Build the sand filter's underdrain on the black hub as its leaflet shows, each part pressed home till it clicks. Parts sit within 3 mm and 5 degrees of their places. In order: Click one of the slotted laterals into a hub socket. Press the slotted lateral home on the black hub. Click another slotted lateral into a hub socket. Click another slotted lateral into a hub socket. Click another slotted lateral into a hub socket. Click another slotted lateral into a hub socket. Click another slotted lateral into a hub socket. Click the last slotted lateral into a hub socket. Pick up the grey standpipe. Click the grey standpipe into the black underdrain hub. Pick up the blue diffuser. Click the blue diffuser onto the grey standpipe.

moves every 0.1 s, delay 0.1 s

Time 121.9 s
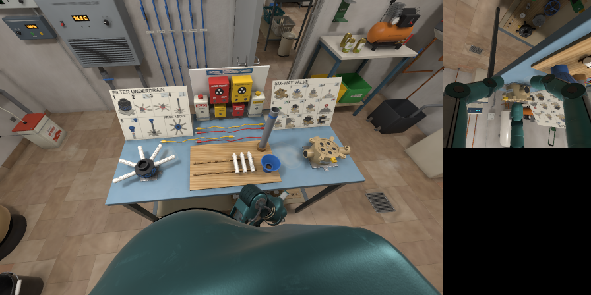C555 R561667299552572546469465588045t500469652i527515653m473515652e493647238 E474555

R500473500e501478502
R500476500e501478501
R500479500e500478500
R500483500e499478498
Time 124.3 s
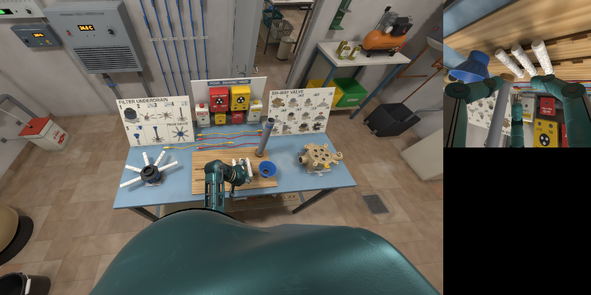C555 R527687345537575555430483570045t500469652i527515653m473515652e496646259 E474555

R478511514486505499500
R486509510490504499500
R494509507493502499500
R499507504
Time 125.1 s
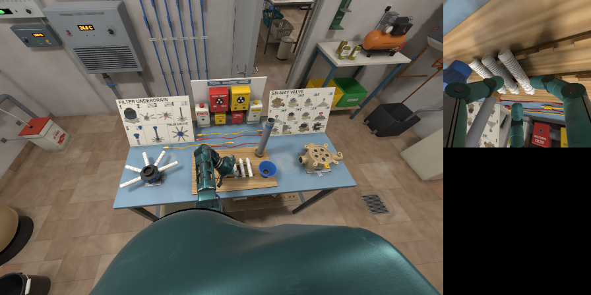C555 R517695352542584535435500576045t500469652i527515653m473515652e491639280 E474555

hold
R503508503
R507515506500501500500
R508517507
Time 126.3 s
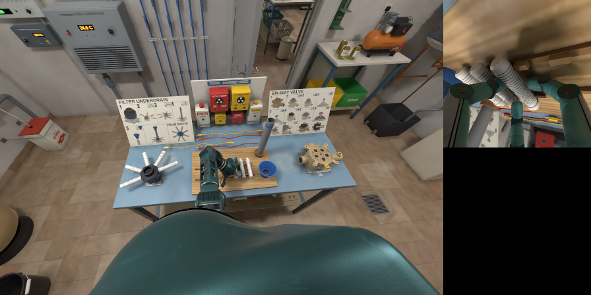C555 R522705356542584535436500577035t500474652i522513653m477513652e493636287 E474555

Rt500499500i498499499m504498500
R502500500t500499500i500500499m504498500
R502500500t500508497i490494495m508496496
R503501501t500522491i474485485m523487486
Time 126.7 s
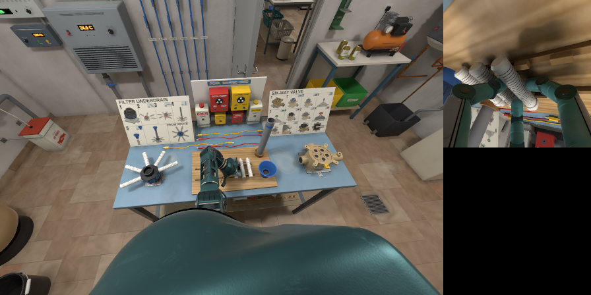C555 R523705356542584535436500577030t500475653i520511653m481511653e493636287 E474555

Rt500531483i462478471m534480473
R502500501t500530481i458476464m535480470
Ri457475465m529483474
Rt500518487i455474464m527485476
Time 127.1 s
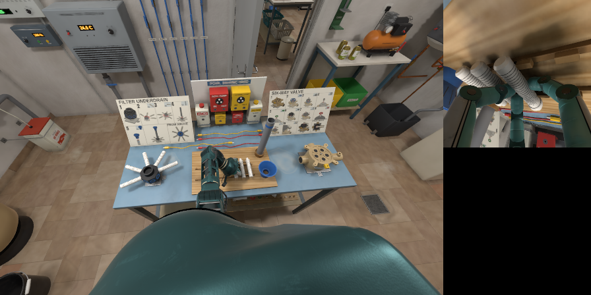C555 R524705357542584535436500577014t500491647i523513653m491505647e493636287 E474555

R500501499t500514490
R500498500t500513491i454473463m525486478
R500495500
R500489500t500512492i456474466m523487481
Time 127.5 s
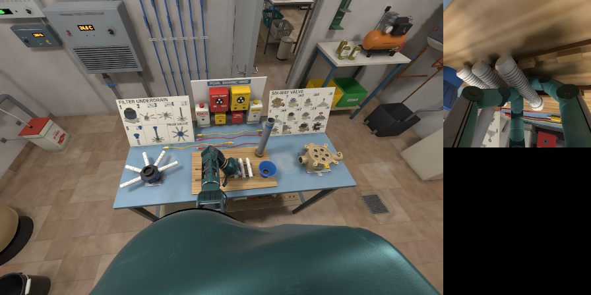C555 R524704357542584535436500577011t500494644i524514654m493504646e493636287 E474555

R500485499t500506496i461478474m517490487
R500482500t500505497i463479476m515491489
R499483500
R500490500
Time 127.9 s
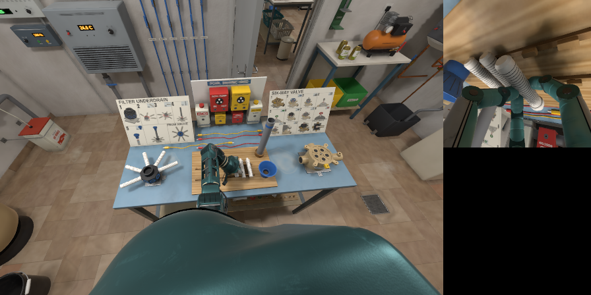C555 R524698357542584535436500577011t500494645i524514654m493504647e493637285 E474555

R500497500
R500499500500500500500
hold
R500500500
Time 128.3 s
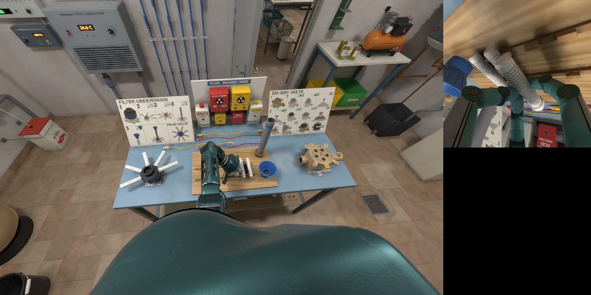C555 R524696356541584535436500577011t500494645i524514654m493504647e493637285 E474555

R499499500
R494492499502499503500
R487485496505498506500
R476486492508497510500
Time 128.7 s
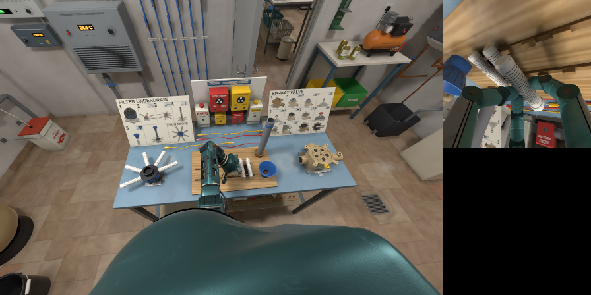C555 R522694356539584537435497576011t500494645i524514654m493504647e493638283 E474555

R467491488510495512500
R460495486511495514500t500509495i460477472m519489485
R458498484511496515500t500512492i456475467m522487481
R455500481510497516500t500515490i454473463m525486478
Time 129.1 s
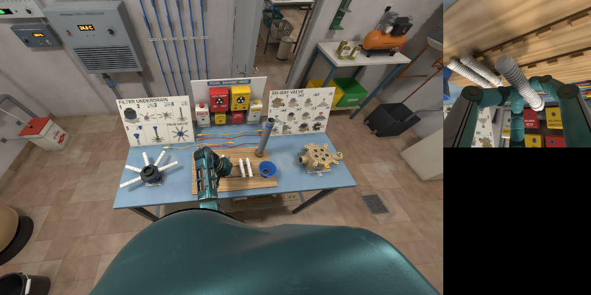C555 R505690351519583553434471569011t500494645i524514654m493504647e493644268 E474555

R453502478508498517500t500514490
R452504477506499517500
R452505476505500516500
R452505476503501516500
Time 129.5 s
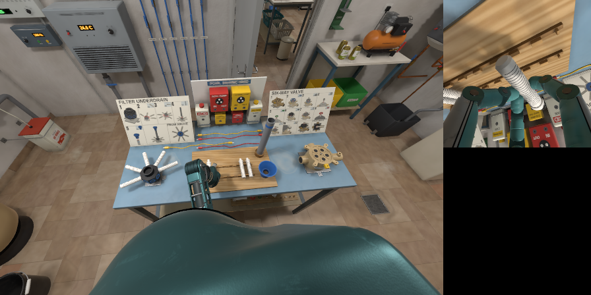C555 R484691342499579561442449564011t500494645i524514654m493504647e493647255 E474555

R452505476501502517500
R452504476499503517500
R452503476498503517500
R452502477497503516500
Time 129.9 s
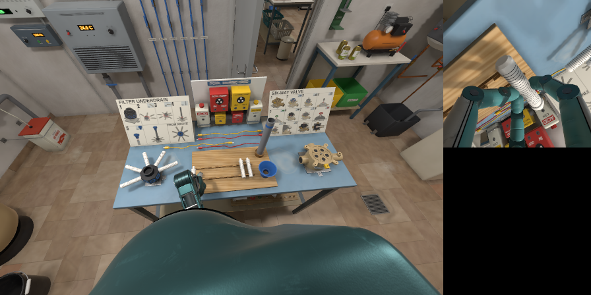C555 R466693333485577562456439566011t500495645i524514654m493504646e494648250 E474555

R452501477496503516500
R451501477494503516500
R451501477493504515500
R451501477492503514500
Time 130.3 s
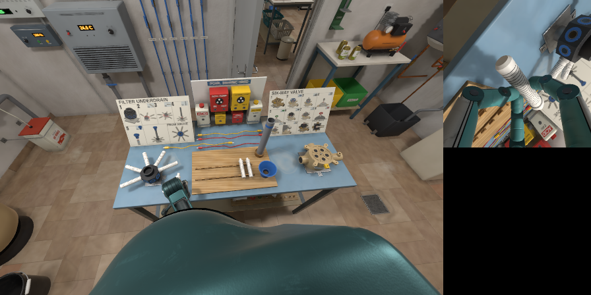C555 R445693323471576559474435571011t500495645i524514654m493504646e494648247 E474555

R451501477492503514500
R451503478491503513500
R451505479491503512500
R449507483491503511500
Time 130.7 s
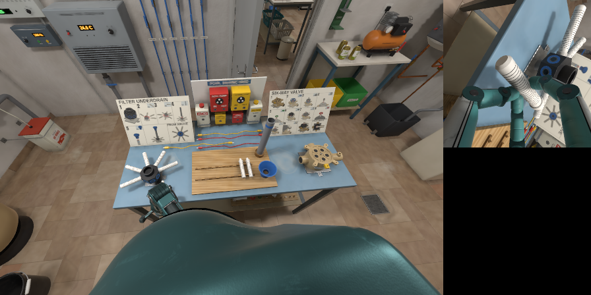C555 R422694312459576551491441580011t500495645i524514654m493504646e490647250 E474555

R449511487492503510500
R451513494494503509500
R456514501495503508500
R469511510497502506500
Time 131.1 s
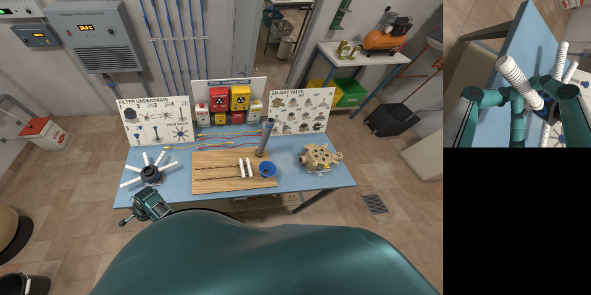C555 R402699308452574546502448586011t500495645i524514654m493504646e482646255 E474555

R483507515
R495504514500500502500
R499501509500500501500t500511492i455475466m523487480
R502500504t500506496i461478474m517491487
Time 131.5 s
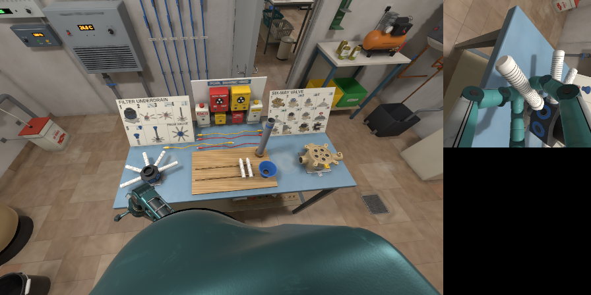C555 R398701313450573546505449586011t500495645i524514654m493504646e478644259 E474555

R501500503t500505497i463479476m516492488
hold
R500500501
hold
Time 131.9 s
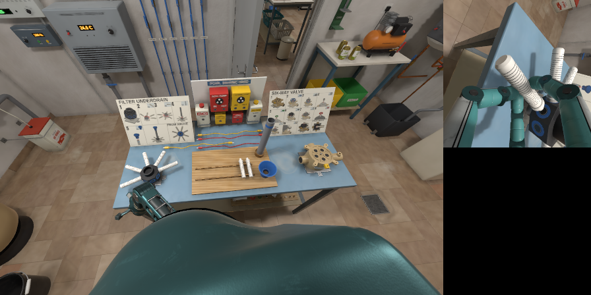C555 R398701314450573546505449586011t500494645i524514654m493504647e478644260 E474555

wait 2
R502499504499500500500
R503499508
R503499510
R503499509
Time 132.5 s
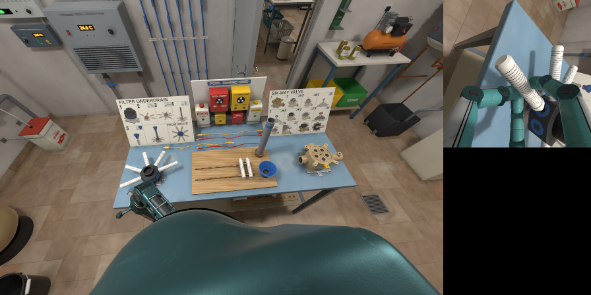C555 R399701315450574545505450587011t500494645i524514654m493504647e477644261 E474555

R503499509
R503500510
R503500510
R503500510
